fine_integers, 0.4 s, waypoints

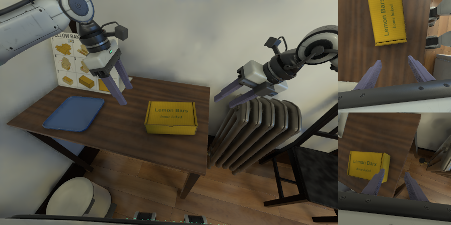R 505 -191 940, 29 37 -89, 1 -93 -38, 60. L 505 185 962, 1 -18 -98, -100 -2 0, 80. Base. Head 3 49. Camera 148 4 1268, 66 3 -75, 5 -100 0
50463,-19106,93982,-27254,651,-4004,6038,50478,18540,96215,21491,-21134,1927,7984,0,0,0,498,8488

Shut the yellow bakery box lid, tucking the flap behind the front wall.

done
